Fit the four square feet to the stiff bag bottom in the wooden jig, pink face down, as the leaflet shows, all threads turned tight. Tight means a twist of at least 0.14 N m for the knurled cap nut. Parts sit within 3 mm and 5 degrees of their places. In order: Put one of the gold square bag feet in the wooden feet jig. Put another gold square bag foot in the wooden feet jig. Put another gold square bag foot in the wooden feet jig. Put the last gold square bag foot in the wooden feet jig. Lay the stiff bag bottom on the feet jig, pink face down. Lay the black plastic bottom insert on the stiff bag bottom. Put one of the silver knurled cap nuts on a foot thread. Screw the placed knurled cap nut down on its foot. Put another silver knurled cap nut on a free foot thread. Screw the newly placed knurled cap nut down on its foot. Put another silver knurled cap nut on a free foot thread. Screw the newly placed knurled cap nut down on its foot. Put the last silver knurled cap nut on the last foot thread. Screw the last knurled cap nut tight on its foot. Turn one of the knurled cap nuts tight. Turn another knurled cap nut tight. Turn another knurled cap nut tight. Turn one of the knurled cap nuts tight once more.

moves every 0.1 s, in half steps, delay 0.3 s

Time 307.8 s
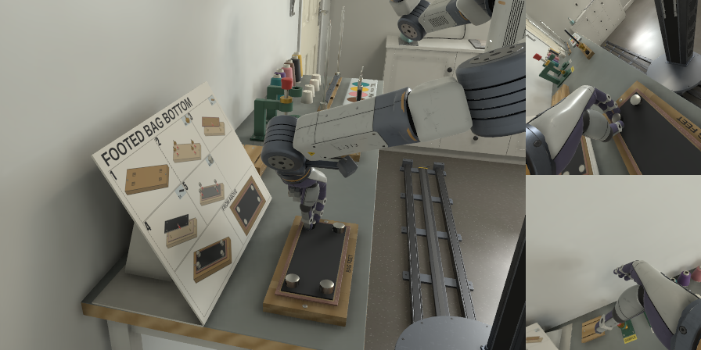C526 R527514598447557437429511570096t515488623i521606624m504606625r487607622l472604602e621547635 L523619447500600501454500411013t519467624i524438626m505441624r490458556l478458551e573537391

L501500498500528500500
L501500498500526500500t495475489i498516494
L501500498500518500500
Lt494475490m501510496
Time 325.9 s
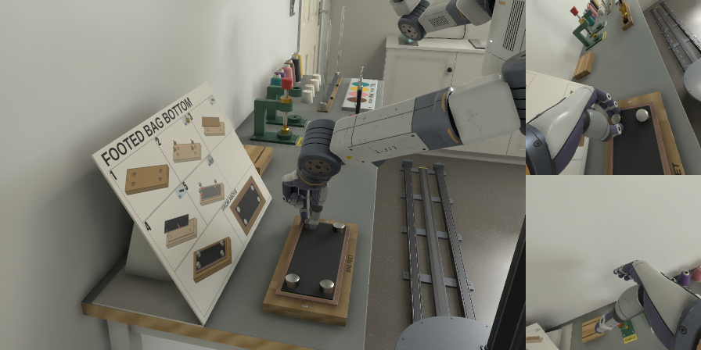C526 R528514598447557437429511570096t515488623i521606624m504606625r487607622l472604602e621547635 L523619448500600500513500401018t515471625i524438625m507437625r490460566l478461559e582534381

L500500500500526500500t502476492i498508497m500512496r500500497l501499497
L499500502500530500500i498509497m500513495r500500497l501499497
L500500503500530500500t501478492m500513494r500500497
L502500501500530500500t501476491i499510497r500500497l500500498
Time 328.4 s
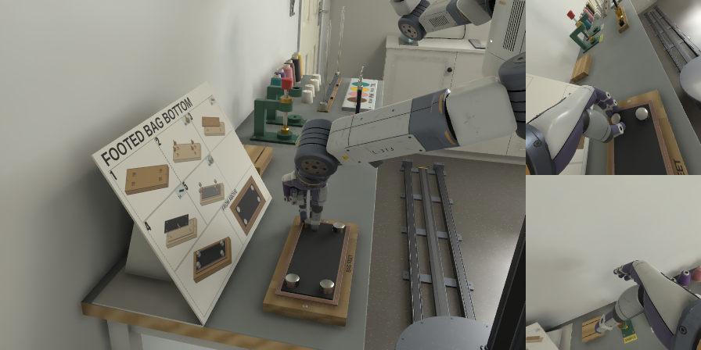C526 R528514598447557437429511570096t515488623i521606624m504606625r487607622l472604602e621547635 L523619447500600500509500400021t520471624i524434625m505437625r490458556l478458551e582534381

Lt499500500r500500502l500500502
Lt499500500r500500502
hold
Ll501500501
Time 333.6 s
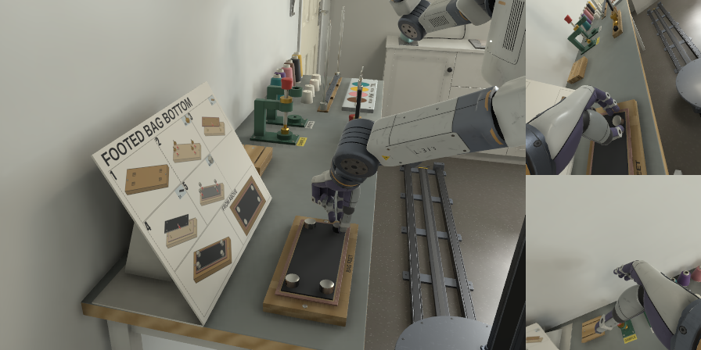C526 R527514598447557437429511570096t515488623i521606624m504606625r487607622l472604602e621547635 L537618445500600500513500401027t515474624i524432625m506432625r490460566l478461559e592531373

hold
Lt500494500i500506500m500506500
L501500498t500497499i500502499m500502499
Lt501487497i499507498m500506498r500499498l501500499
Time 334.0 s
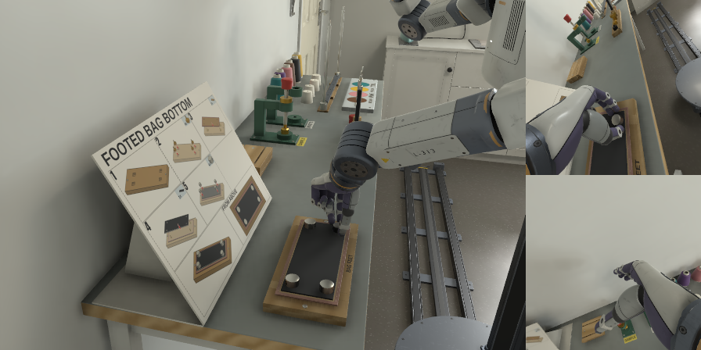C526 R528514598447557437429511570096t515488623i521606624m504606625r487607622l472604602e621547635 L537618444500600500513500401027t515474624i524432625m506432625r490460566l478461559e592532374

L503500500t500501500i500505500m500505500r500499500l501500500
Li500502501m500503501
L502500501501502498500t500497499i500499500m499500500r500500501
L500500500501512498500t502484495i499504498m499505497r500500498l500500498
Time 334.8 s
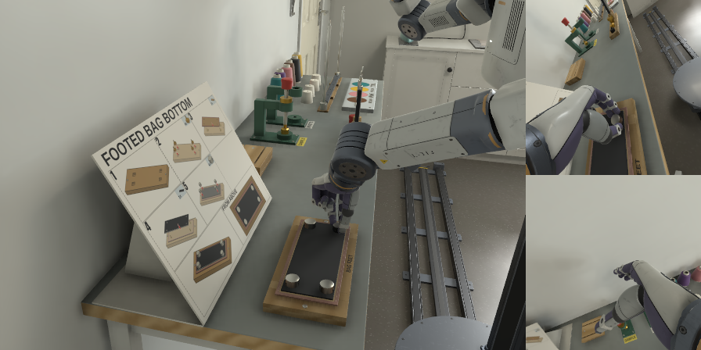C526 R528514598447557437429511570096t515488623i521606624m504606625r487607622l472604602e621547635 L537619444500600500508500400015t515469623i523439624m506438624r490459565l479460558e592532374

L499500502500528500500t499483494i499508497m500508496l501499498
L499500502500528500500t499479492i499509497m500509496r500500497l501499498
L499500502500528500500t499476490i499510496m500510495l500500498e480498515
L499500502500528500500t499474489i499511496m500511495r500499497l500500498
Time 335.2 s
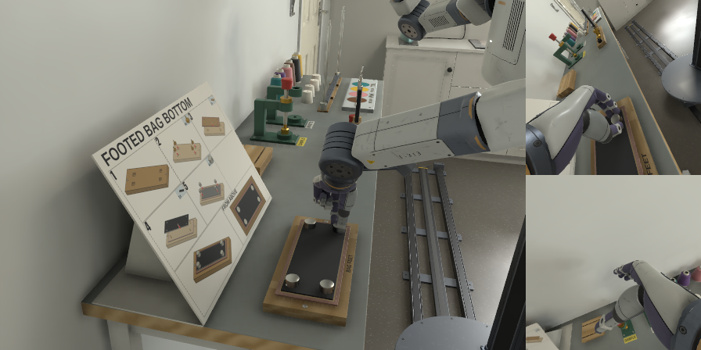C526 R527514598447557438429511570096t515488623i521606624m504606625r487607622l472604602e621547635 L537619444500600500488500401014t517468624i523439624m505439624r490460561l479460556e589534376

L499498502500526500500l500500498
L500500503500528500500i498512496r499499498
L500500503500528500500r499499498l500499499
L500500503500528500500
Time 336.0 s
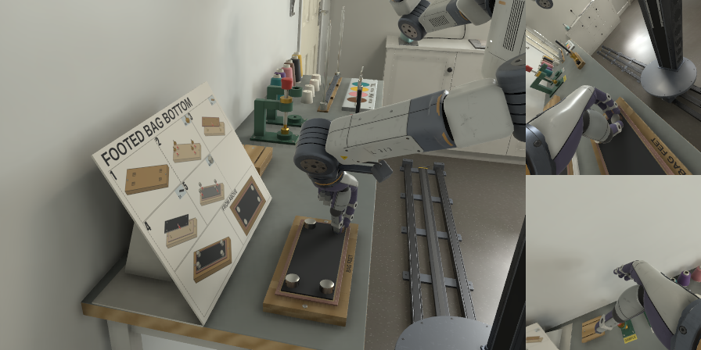C526 R527514598447557438429511570096t515488623i521606624m504606625r487607622l472604602e621547635 L537619444500600501450501413012t518467623i523439624m505439624r490458556l478459552e581535382

L500500503500526500500t495475489r500499500e485496516
L502500501500516500500
hold
L502500501500502500500
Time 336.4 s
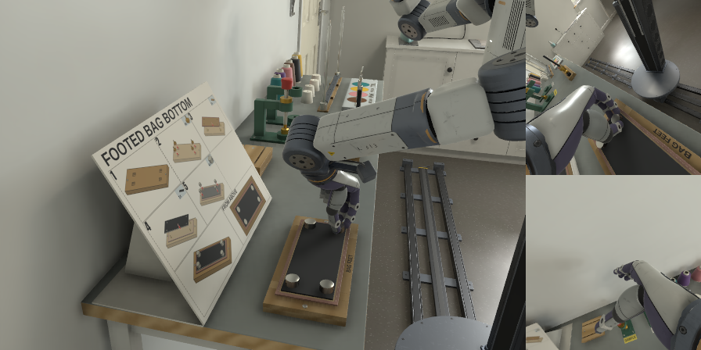C526 R527514598447557438429511570096t515488623i521606624m504606625r487607622l472604602e621547635 L537619444500600500434500425012t518467623i523439624m505439624r490457556l478458551e578536386

hold
Lt494475489
L500500503500482500500t496487496i499506498m501505498
L500500503500450500500t501500500i500501500m500501500
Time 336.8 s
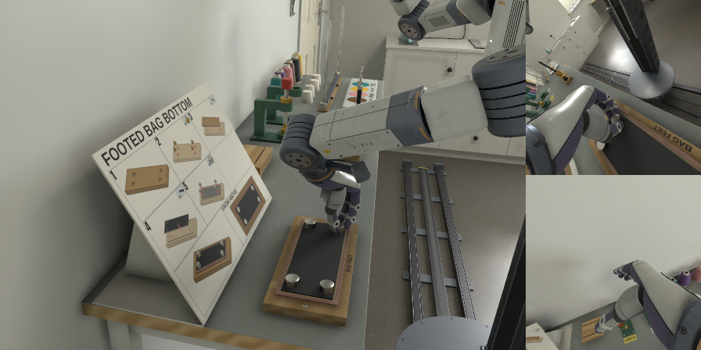C526 R527514598447557438429511570096t515488623i521606624m504606625r487607622l472604602e621547635 L537619444500600500431500428012t518467623i523439624m505439624r490457556l478458551e576536387

L500500503500426500500t501502500i500498500m500498500e542488457
L500500503500418500500t501503500i500496500m499496500
L500500503500418500500i500496500
L502500501500416500500m500498500
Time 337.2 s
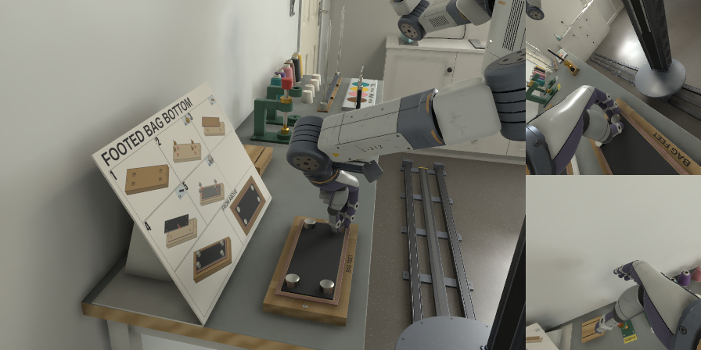C526 R527514598447557437429511570096t515488623i521606624m504606625r487607622l472604602e621547635 L537619444500600500448500414015t517469624i524439625m505438624r490457556l478458551e579536384

L502498501502434501500t500500499i500499500
L502498501502466501500
L500500500500490500500t500499499i500501500
L497500500500498500500
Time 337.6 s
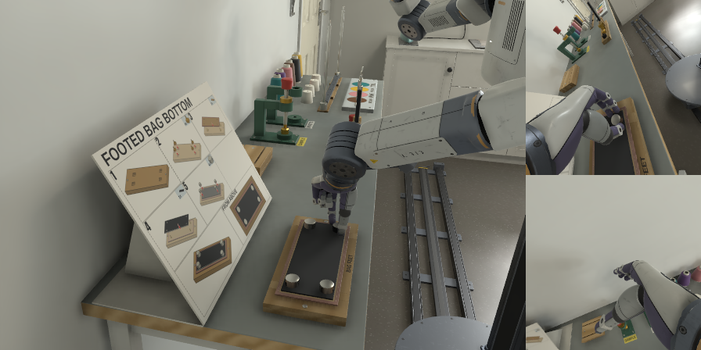C526 R527514598447557437429511570096t515488623i521606624m504606625r487607622l472604602e621547635 L537619445500600500505500400022t518472624i524435625m505435624r490457556l478458551e589533375

hold
L500500500
Lt500499500
hold
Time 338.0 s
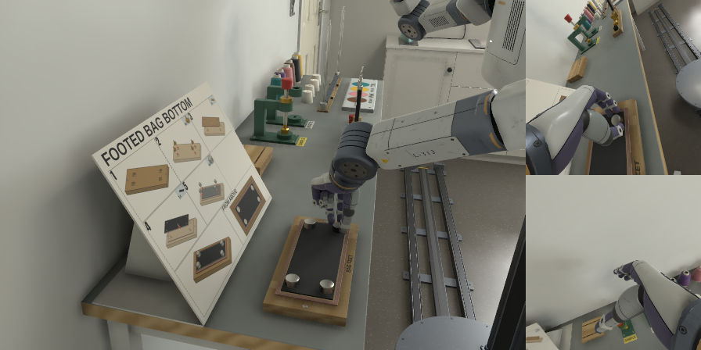C526 R527514598447557437429511570096t515488623i521606624m504606625r487607622l472604602e621547635 L537618445500600500514500401021t518472623i524436624m505435624r490457556l478458551e592532374

hold
Lt497504502i500502501m501503502r500503510l501503509
L501502498m501508501
Lt497504501i500503501m501503501
L501500498i500505500m501505500
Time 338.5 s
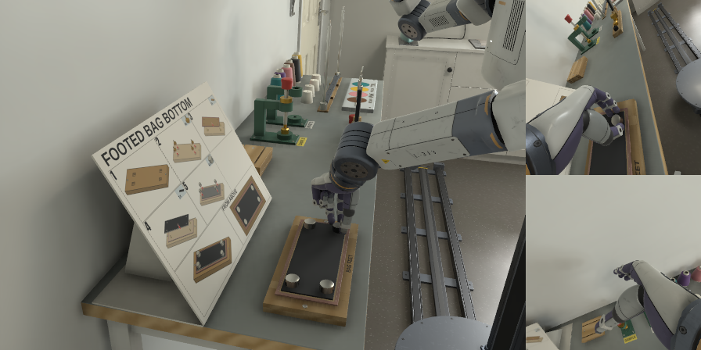C526 R528514598447557437429511570096t515488623i521606624m504606625r487607622l472604602e621547635 L537618445500600501514501401021t518471623i524436624m505435624r490457556l478458551e592532373

L501500498498502499500t500494499i500502499m500502499
L501500498498504499500t501484497i499505498m500507497r500500498l500500498
L501500498500514500500t502473492i498510496m499512494r500500497
L500500497500522500500t503469488i498514495m499516492l501500497
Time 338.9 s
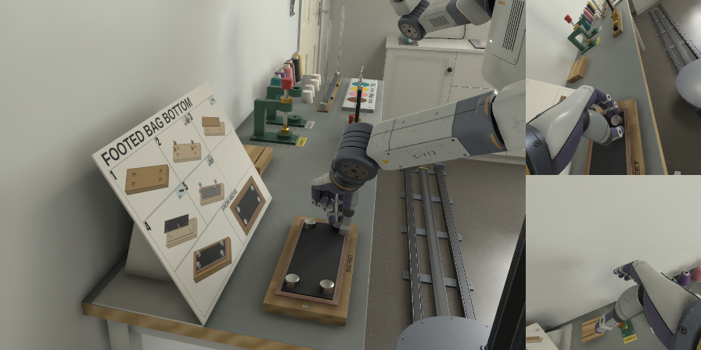C526 R528514598447557437429511570096t515488623i521606624m504606625r487607622l472604602e621547635 L537619445500600501514501401022t515476625i524439626m506439626r490460566l479461560e592532373

L500500500500528500500t502478492i498510496m499513494r500500497l501499497e483502512
L500500500500530500500t501482493i498509496m500512494r500500497
L500498500500530500500l500500498
L500500500500530500500t499483494r500500497l500500498
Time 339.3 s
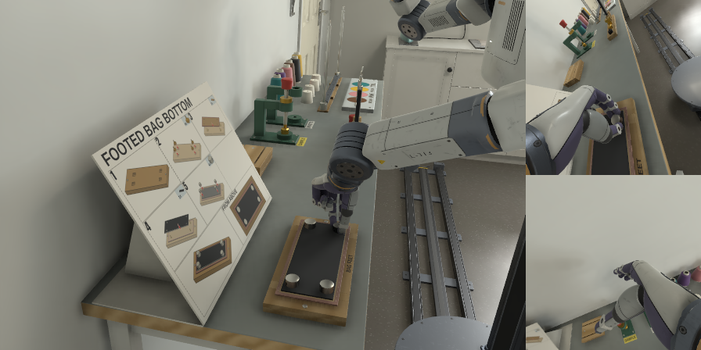C526 R527514598447557437429511570096t515488623i521606624m504606625r487607622l472604602e621547635 L537619444500600500505500400013t516468624i524441625m506440626r490460563l479461558e591533374

L500500500500530500500t497481493i499510496m499512494l500500498
L500500500500530500500t496478492i498512496m499513494r500499497l500499498
L500498500500530500500t496475490i498513495m499514493l500499498
L500498500500530500500t496473489i498514495m500515493r500499498l500499498e478498518
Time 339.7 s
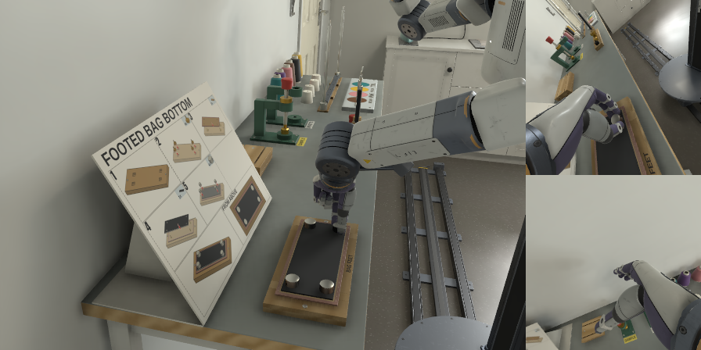C526 R527514598447557437429511570096t515488623i521606624m504606625r487607622l472604602e621547635 L537619444500600500483500401013t519468623i523440624m507440625r490460560l479460555e587534377

L501498498500530500500m500514493r500499498
L501498498500530500500t495474489l500499499
L501500498500530500500
L501500498498530499500r499498499
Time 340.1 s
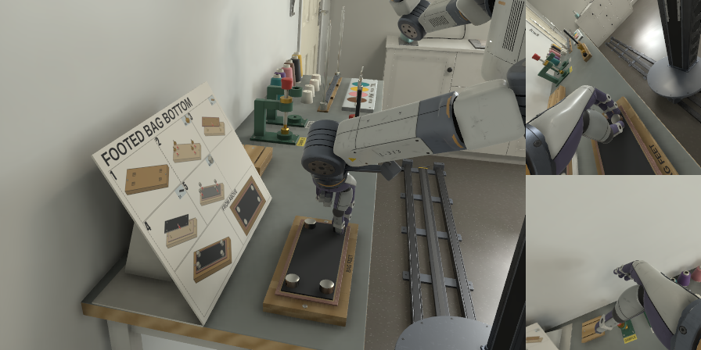C526 R527514598447557438429511570096t515488623i521606624m504606625r487607622l472604602e621547635 L537619444500600500462500407012t520468623i524440625m506441625r490459557l478459552e583535380

L503500500498518499500t494475490i496513495
hold
L502498497500502500500
Lt494476490m499513494
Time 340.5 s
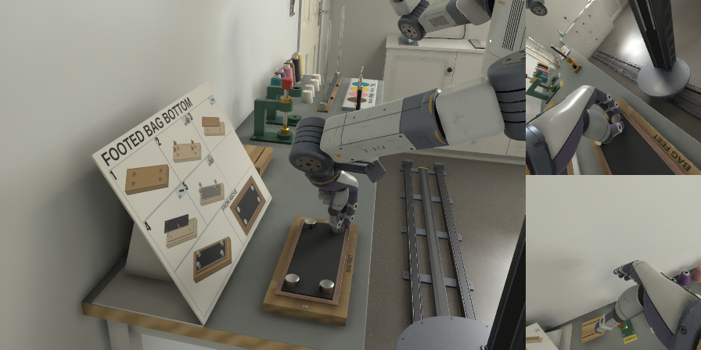C526 R527514598447557438429511570096t515488623i521606624m504606625r487607622l472604602e621547635 L537619444500600500444500417012t519468623i525440625m507441625r490458556l478458551e579536384

hold
L503500500500486500500t496487496i499507498m500507497
L503500500499458502500t501500500i501500500m501500500
L502498501499438502500t501502500i500498500m500498500e536488465
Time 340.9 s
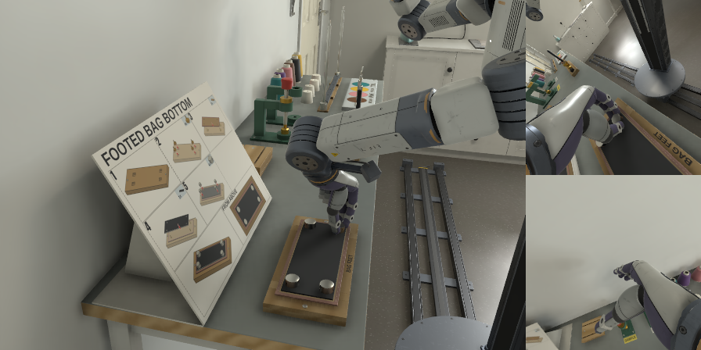C526 R527514598447557437429511570096t515488623i521606624m504606625r487607622l472604602e621547635 L537619444500600500441500419013t518468624i523440625m506441625r490457556l478458551e579536385

L502498501500430500500t501503500i500495500m500496500
L500500500501430498500t500505500i500493500m500492499r500501502l500501501
L500500500500430500500t498505500i500495500m500492499r501504503l500500503
L500500503500444500500t497502500m500495500r500501505l500501504
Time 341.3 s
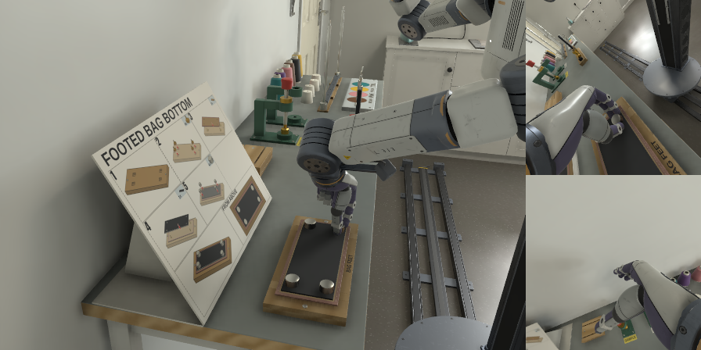C526 R527514598447557437429511570096t515488623i521606624m504606625r487607622l472604602e621547635 L537619444499600500463499407017t518471624i524439625m507439626r490457556l478458551e583535380

L500498503502470501500m500499500r500501504e514486488
Lr500500507l501502505
hold
L500502500500500500500
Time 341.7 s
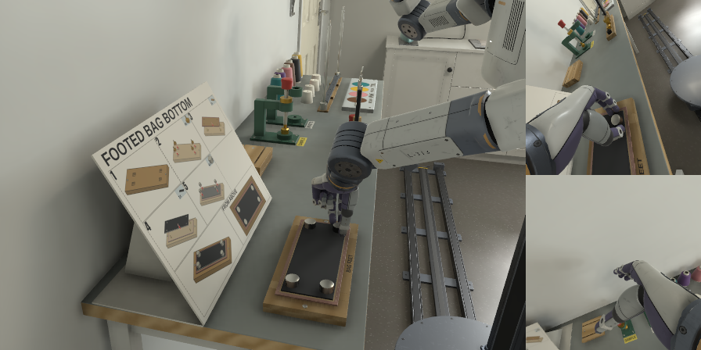C526 R528514598447557437429511570096t515488623i521606624m504606625r487607622l472604602e621547635 L537619445500600500509499400028t517475624i523433625m507431625r490460559l478459554e591533374

Ll500500502
Lr500500501
hold
hold
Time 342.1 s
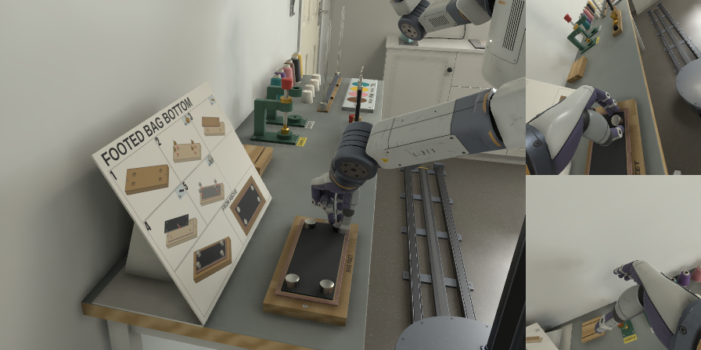C526 R527514598447557437429511570096t515488623i521606624m504606625r487607622l472604602e621547635 L537619445500600500514500401027t515475624i523433625m507432625r490460565l479461558e592531374

L501500498t500490500i500510500m500511500l501500500
hold
L500498497500502500500t500498500i500501500m499501500
Lt501490496i499501498m499502497r500500498l500500498
L500500500t502478491i498507496m499508494r500500497
L500500500500502500500t502476491i498510496m500511495l500500497
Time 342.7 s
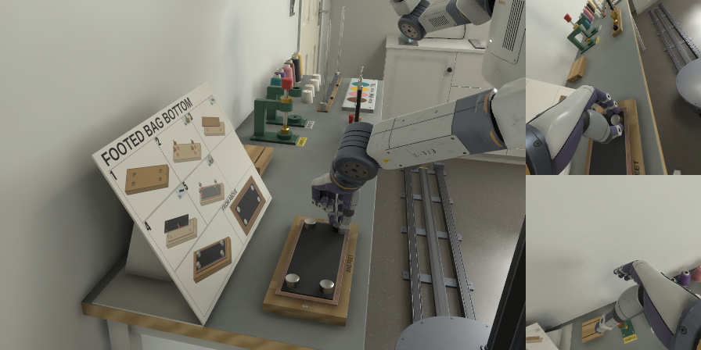C526 R527514598447557437429511570096t515488623i521606624m504606625r487607622l472604602e621547635 L537619444500600500514500401019t515471624i524437625m507437625r490460566l479461560e592531373

L502498501500512500500t501483494i499507498m500508497r500500497
L500498503500524500500r500500497l501499498
L499498502500530500500r500500497l501499498
L499498502500530500500t501481493i499509497m499509496r500500497l501499498
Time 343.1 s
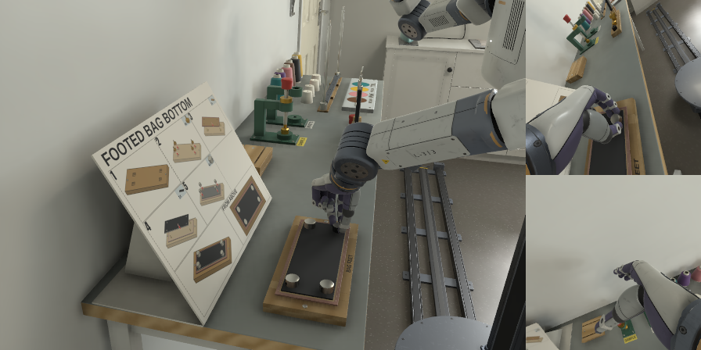C526 R527514598447557437429511570096t515488623i521606624m504606625r487607622l472604602e621547635 L537619444500600500512500401014t516467623i523439624m506437624r490460564l479461557e592532374

L499500502500530500500t500478491i499510496m499510495r500500497l500500498
L499500502500530500500t498484494i499507497m500507497l500500498
L500498500500530500500t498481493i499508497m500507497r500499497l500500498
L502498501500530500500t497478491i499510496m501508496l500499498
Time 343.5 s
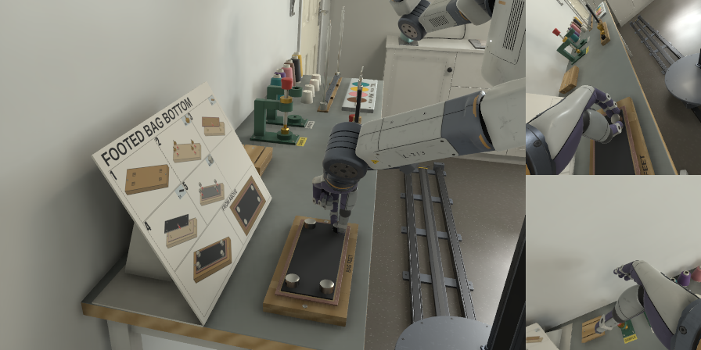C526 R527514598447557438429511570096t515488623i521606624m504606625r487607622l472604602e621547635 L537619444500600500496500400014t517467623i523438624m506438624r490460561l479460555e589533376

L500498503500530500500t497476490i498512496m500510496e479500517
L500498503500530500500t496476490r499499499l500499499
L499498502500530500500i498509497
L499498502500530500500t495476490m500511495r499498499
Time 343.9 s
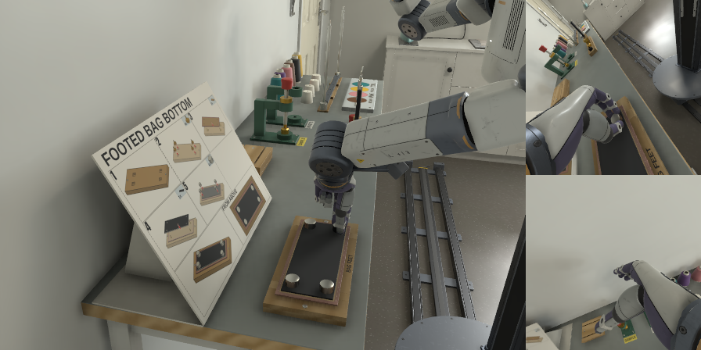C526 R527514598447557438429511570096t515488623i521606624m504606625r487607622l472604602e621547635 L537619444500600500473500404013t519466623i523439624m505439624r491459557l479459552e586535378

L498500503498530499500
L498500503500530500500t493477490
L496498502499520502500
hold
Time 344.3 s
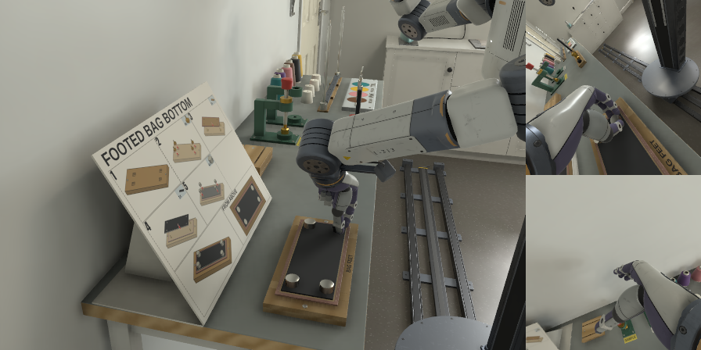C526 R528514598447557438429511570096t515488623i521606624m504606625r487607622l472604602e621547635 L538619444500600501453500412011t520466623i522440624m505438624r490458556l478458551e582535382

Lt491478490
hold
hold
L496500505500472500500t495488496i500504499m501506498e514492486
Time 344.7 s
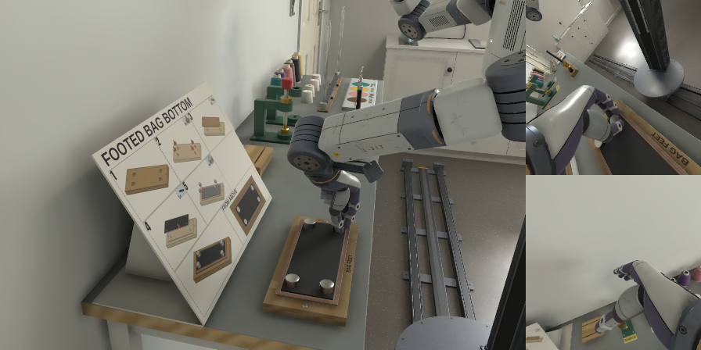C526 R528514598447557438429511570096t515488623i521606624m504606625r487607622l472604602e621547635 L538619444500600500441500419010t520465623i522441623m505439624r490457556l478458551e579536384

L496500505500444500500t501500500i500501500m500501500
L496498505500430500500t500502500i500498500m500498500
L496500505500428500500t500503500i499496500m499497500
L498500503502428501500e540482466
L499500502502434501500i500498500m500499500
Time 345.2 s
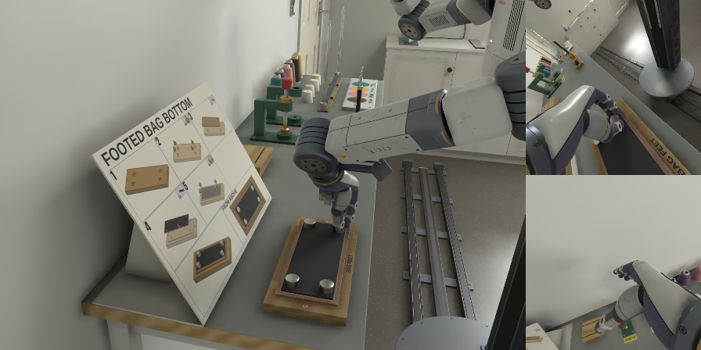C526 R528514598447557437429511570096t515488623i521606624m504606625r487607622l472604602e621547635 L538619444500600500457500410012t520467623i523441624m506438624r490457556l478458551e582535381

L502498501500458500500i500501500
L503500500500482500500t501498499
L500500500i500501500
hold
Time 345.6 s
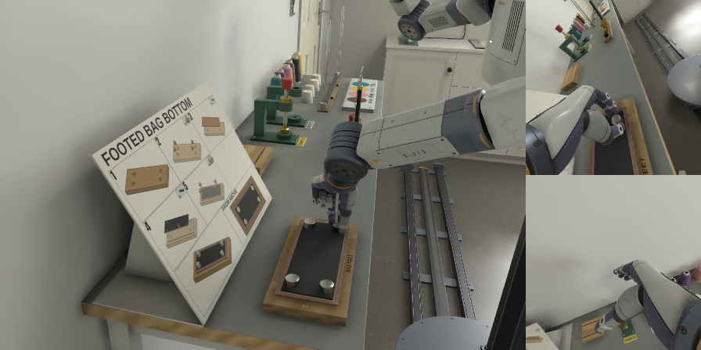C526 R527514598447557437429511570096t515488623i521606624m504606625r487607622l472604602e621547635 L537618445500600500506500400020t520471624i522437624m505435624r490457556l478458551e590532375

hold
hold
hold
Lt495504501i501500501m501502501r500503510l501503508
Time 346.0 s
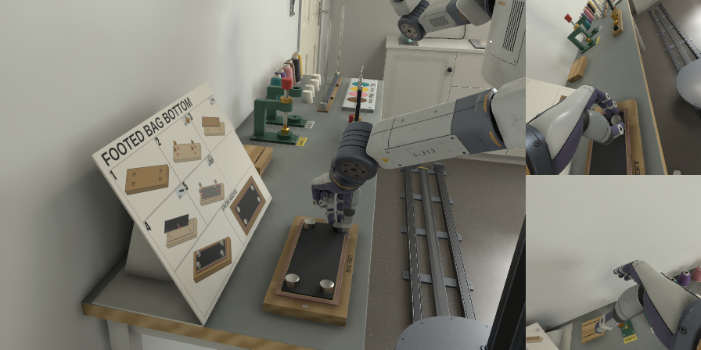C526 R528514598447557437429511570096t515488623i521606624m504606625r487607622l472604602e621547635 L537618445500600500514500401019t520470623i522438624m505435624r490457556l478458551e592532374

L500502500
Lt495504501i501501501m501503501
L500500500499502502500i501503501m501504501
Lm500505500
L501500498500504500500t500499500i500502500m500502499
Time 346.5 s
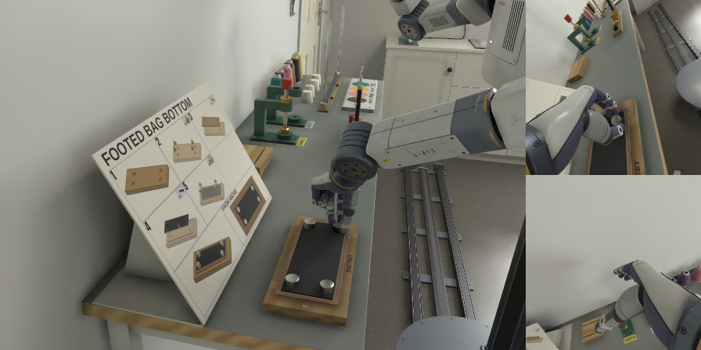C526 R528514598447557437429511570096t515488623i521606624m504606625r487607622l472604602e621547635 L537618445500600500514500401020t517473624i523438625m506437625r490460563l479461557e592532374

L500500497500512500500t501488497i499504498m499505497r500499499l500499499
L500500497500522500500t502476493i498509496m499510495r500500497l500500498
L498500499500528500500t503469488i497514494m499515492l501500497
L500500500500530500500t502472489r500500497l501499497
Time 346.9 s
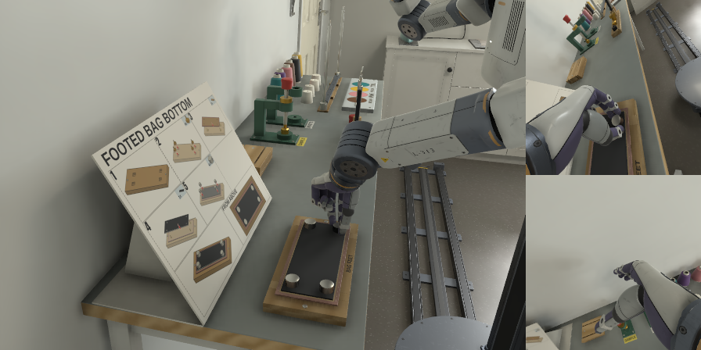C526 R528514598447557437429511570096t515488623i521606624m504606625r487607622l472604602e621547635 L537618445500600500512500401019t515474624i524440626m506440626r490460566l479461559e591532374

L500500500500530500500t502472489i497516494m500515493r500500497l501499497
L500498500500530500500t500473489
L500500500500528500500r500500497l500500498
L500500500498528499500l500500498
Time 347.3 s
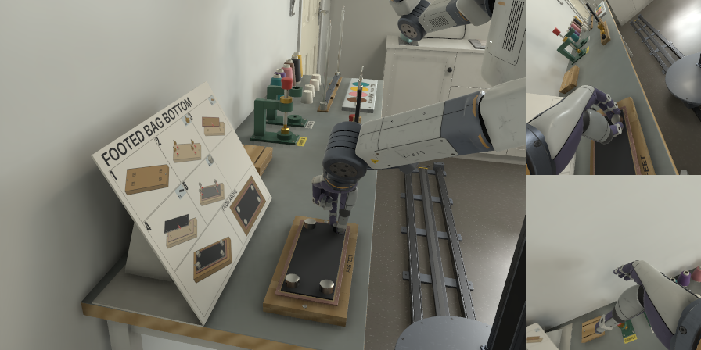C526 R527514598447557438429511570096t515488623i521606624m504606625r487607622l472604602e621547635 L537619444499600500497500400013t517468623i523440625m505441625r490460563l479461557e589533376

L501500498498530499500e478500518
L501500498500530500500t495473489m500512494r500499498l500499498
L501500498500530500500
L503500500498528499500t493475490r500499498
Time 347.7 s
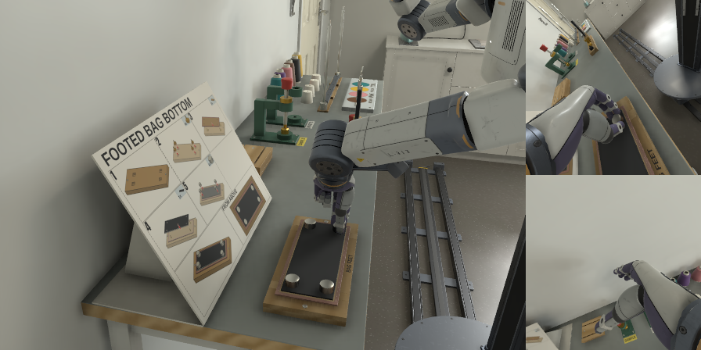C526 R527514598447557437429511570096t515488623i521606624m504606625r487607622l472604602e621547635 L537618445499600500474500404013t520469624i523440625m506442625r490460559l479460554e586535378

L502500497498518499500
Lt492476491i498516494m500510495r500499499l500499499
Lt491477491
Li498515494r500499499
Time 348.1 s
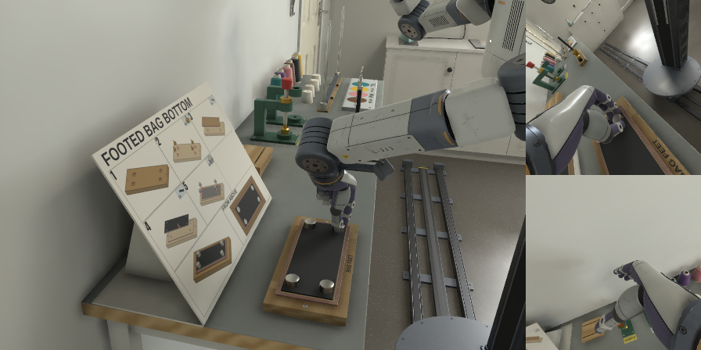C526 R527514598447557437429511570096t515488623i521606624m504606625r487607622l472604602e621547635 L537618445499600500454500411012t521468623i523439625m506443625r490459557l478459552e581535382

Lt490478491r500499499
L504500498500482500500t495488497i498507498m500505498
L503500500500448500500t501500500i499500500m500501500r500500501e531490471
L503500500500424500500t501502500i500497500m500498500r500501501
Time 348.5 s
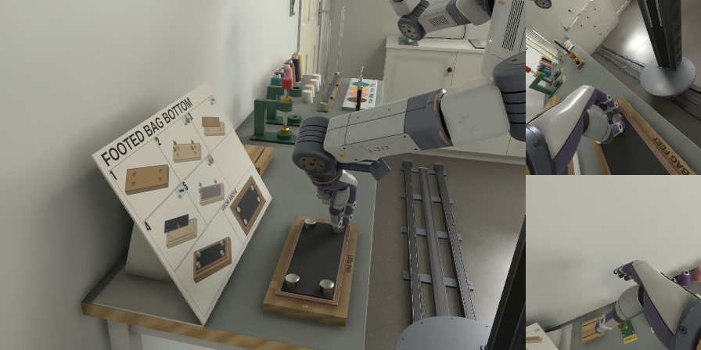C526 R527514599447557437429511570096t515488623i521606624m504606625r487607622l472604602e621547635 L537618445499600500452500413012t521468624i524440625m506443625r490458557l478458551e581535382

L503500500500414500500t502503499i500495500m500496499
L502500501501430498500t500505500i500492500m500492499r500501502l500501501
L500498503503460500500t497505500i500494500m500491499r500500504l501503503e520488485
L499500502502486501500t496502501i500497500m501493500r500501503l500501504
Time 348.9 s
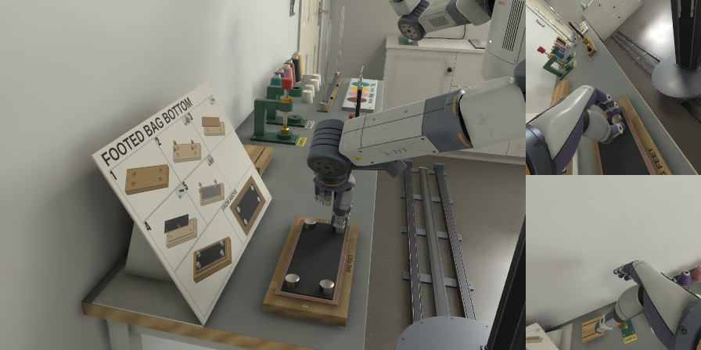C526 R527514598447557437429511570096t515488623i521606624m504606625r487607622l472604602e621547635 L537618445499600499480499402016t520471624i524439626m506441626r490458557l478458551e586534378

Lt496500501m501498501r500501506l500501503
Ll500500502
Lt498499500r500500504l500500503
Lr500500502
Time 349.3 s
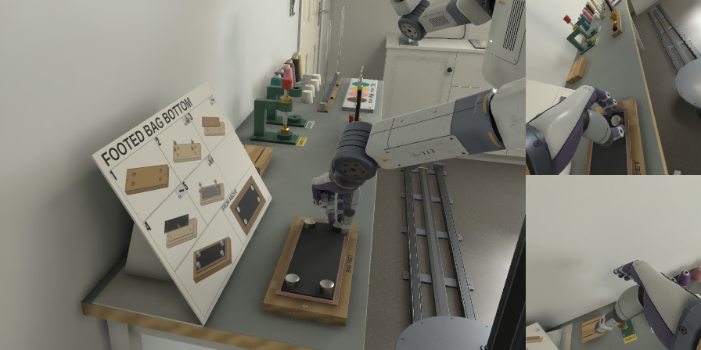C526 R528514598447557437429511570096t515488623i521606624m504606625r487607622l472604602e621547635 L537618445500600500513500401029t518475624i524432625m506431624r490459560l478460554e592532374

Lr500500502l500500503
hold
Lt500494500i500506500m500507500l501501502
L501500498t500497499i499502499m500502499
L502500497t501486496i499507498m499507497r500499498l501500499
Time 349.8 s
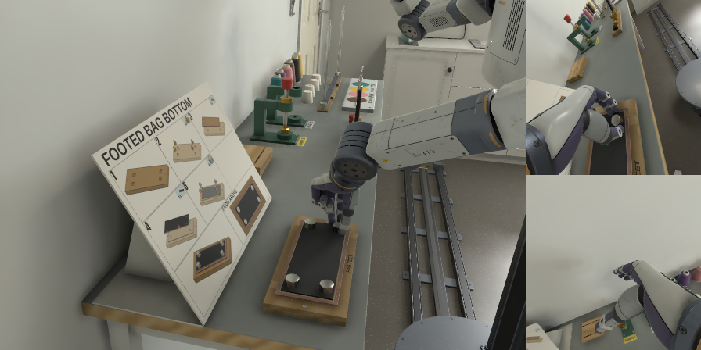C526 R528514598447557437429511570096t515488623i521606624m504606625r487607622l472604602e621547635 L537619445500600500513500401027t515474624i524432625m507432626r490460566l478460558e592532374

Lt502477492i498510497m499509496r500500497l501500497
L500498500t503471488i498513496m499513495
Lm500512495r500500497l501500497
L499498502498504499500t503473489i498511496m500514494r500500497
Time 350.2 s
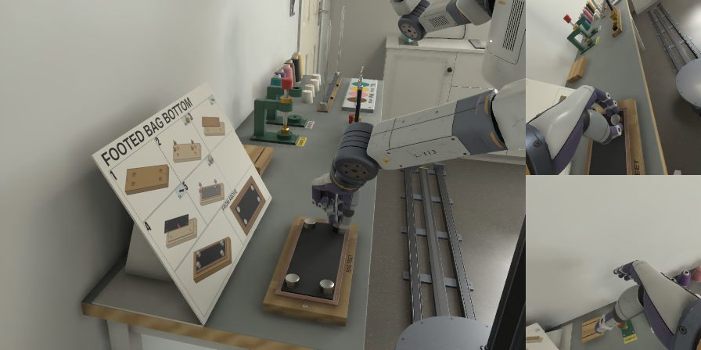C526 R528514598447557437429511570096t515488623i521606624m504606625r487607622l472604602e621547635 L537619444500600500513500401017t515469623i523437624m506437624r490460565l479461559e592532373

L499498502500514500500i499512496l500500498
L499498502500522500500r500500497l500500498
L499498502500528500500t502472488l500500498
L500498503500530500500
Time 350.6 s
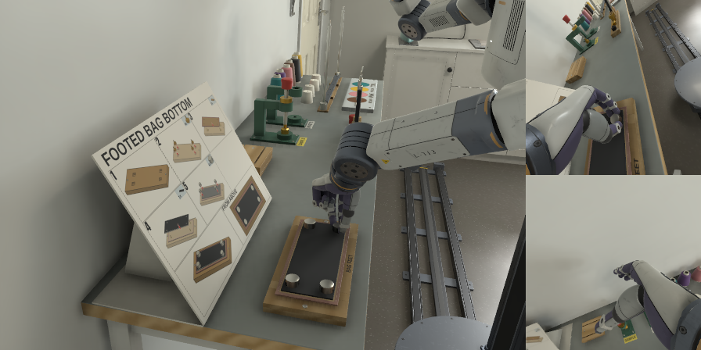C526 R528514598447557438429511570096t515488623i521606624m504606625r487607622l472604602e621547635 L537619444500600500511500401013t516467623i523439624m506438624r491460561l479461555e592532374

L502498501500530500500t499472488i497511496m499512495r499499498l500499498
L502500501500530500500
L500500503500530500500
L499498502500530500500t497473488r500499498l500499499e475498518
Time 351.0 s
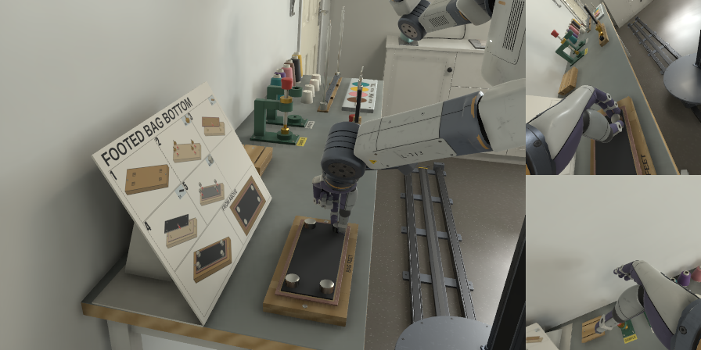C526 R527514598447557438429511570096t515488623i521606624m504606625r487607622l472604602e621547635 L537619444500600500491500400012t519467623i524440624m506439624r491460559l479461553e589533375

L499498502498530499500
L500500503498530499500
L502500501500530500500t495473488i499513495r500498499l500499499
L502500501500528500500
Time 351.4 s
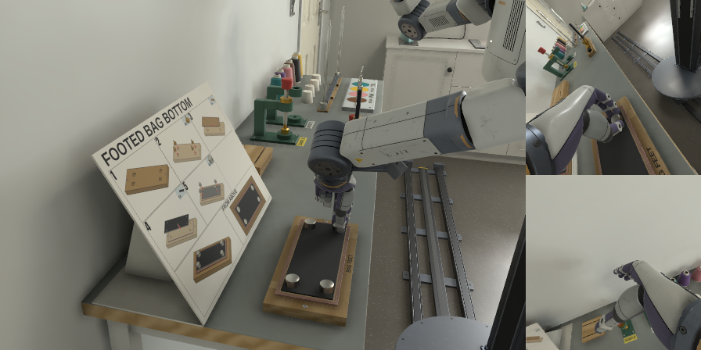C526 R527514598447557438429511570096t515488623i521606624m504606625r487607622l472604602e621547635 L537618444500600500471500404012t520466623i523439625m505439624r490459557l479459552e585534378

L502500501500518500500t492474488
hold
Lt489474488
hold
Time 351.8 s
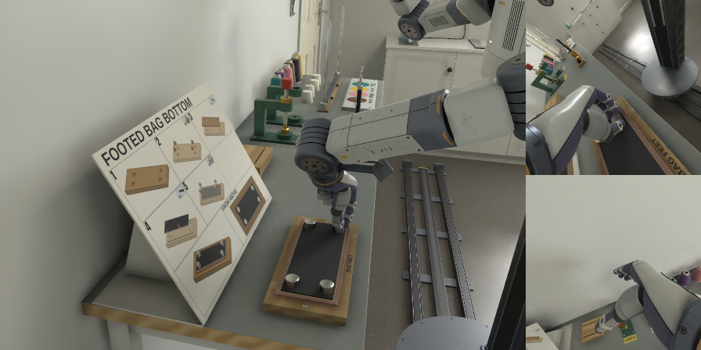C526 R527514598447557438429511570096t515488623i521606624m504606625r487607622l472604602e621547635 L537619444500600500453500412011t522465623i524439624m505440624r490457556l478458551e582535382

hold
Lt495487496i498506498m501505498
Lt501500500i500500501m500501500
Lt500502500i500498500m500498500
Lt499504500i501496500m500495500
Li500496500
Li500498500
